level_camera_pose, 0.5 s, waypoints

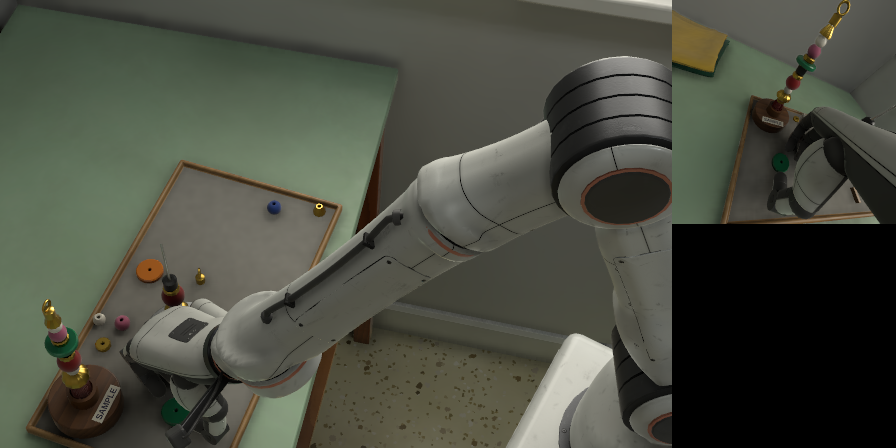R -186 1132 558, -4 100 -6, -75 1 66, 26, tips 23 34 155, 23 99 157, 9 62 106, -14 57 93, -30 56 85. Base. Camera 1144, 0 80 59, 100 0 0
R454783390496600494425501566026t500500500i500500500m500500500r500500500l500500500 B500500500

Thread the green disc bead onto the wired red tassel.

R453785390495600494425500566015t501507500i501491500 B499500500
